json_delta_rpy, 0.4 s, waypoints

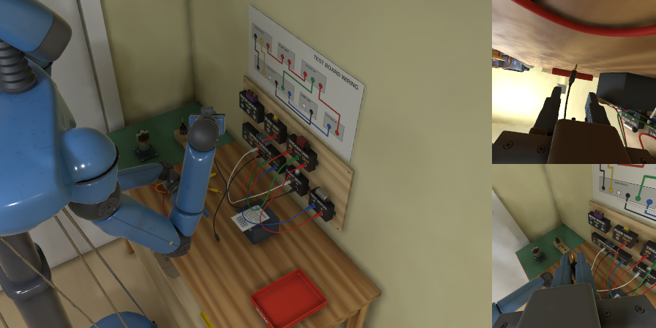R 494 23 530, 49 76 -42, 84 -54 0, 10. L 463 71 63, 18 -91 -38, 98 19 0, 37. Base. Camera -58 -1029 1437, 40 62 -68, 84 -54 0

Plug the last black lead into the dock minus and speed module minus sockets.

{"right": {"position": {"x": 0.5, "y": 0.1, "z": -0.1}, "rotation": {"roll": 0.1, "pitch": 0.0, "yaw": 0.0}, "grip": 0.00}, "left": {"position": {"x": 8.6, "y": -70.3, "z": -31.4}, "rotation": {"roll": -2.4, "pitch": -0.5, "yaw": 3.9}}, "base": {"forward": -0.1, "left": 0.0, "turn_left": 0.0}}
